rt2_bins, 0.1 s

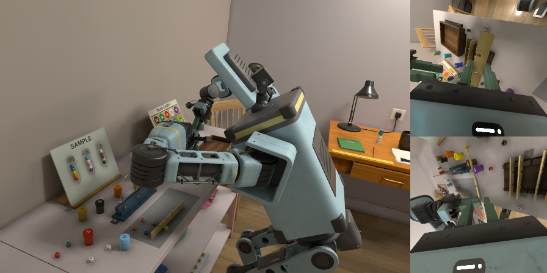R 429 -65 188, 0 70 -72, 0 -72 -70, 26. L 388 14 127, -1 -71 -71, 1 71 -71, 25. Base. Camera -41 1084 677, 32 -87 -38, -92 -37 8

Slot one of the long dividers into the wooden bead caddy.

0 128 135 121 129 128 128 195 128 128 128 128 128 128 209 128 128 128
